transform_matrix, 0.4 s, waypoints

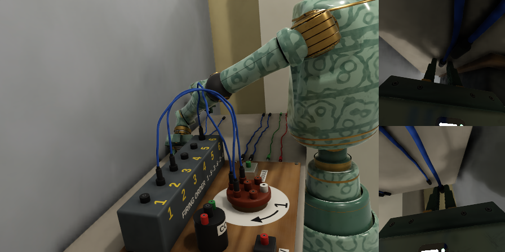R 576 -348 879, 4 -71 -71, 100 6 0, 13. L 545 199 816, 0 71 -70, -100 0 0, 25. Base. Camera 78 1102 1266, 38 -88 -29, -92 -36 -14
right matrix: -0.045 0.998 0.041 0.576 0.704 0.061 -0.708 -0.348 -0.709 -0.003 -0.705 0.879; gripper: 0.013
left matrix: 0.002 -1.000 -0.003 0.545 -0.704 -0.004 0.710 0.199 -0.710 0.001 -0.704 0.816; gripper: 0.025
base: 0.000 0.000 0.000

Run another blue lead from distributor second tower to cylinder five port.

right matrix: -0.045 0.998 0.041 0.576 0.704 0.061 -0.707 -0.348 -0.709 -0.003 -0.706 0.878; gripper: 0.000
left matrix: 0.002 -1.000 -0.004 0.544 -0.704 -0.004 0.710 0.199 -0.710 0.001 -0.704 0.815; gripper: 0.000
base: 0.000 0.000 -0.001
